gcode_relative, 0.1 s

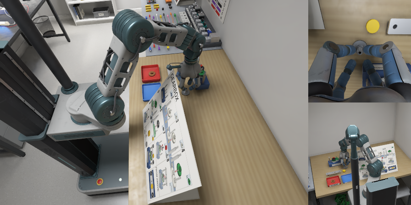R 562 112 912, 0 0 -100, 70 71 0, 31, tips 0 -25 157, 25 0 158, 0 25 158, -25 0 158. Base. Camera 372 -467 1553, 1 61 -80, 99 -9 -5

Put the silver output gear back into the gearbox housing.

G91 G1 X0.0 Y0.0 Z-4.1 A0.0 B0.0 C0.0 S31.2
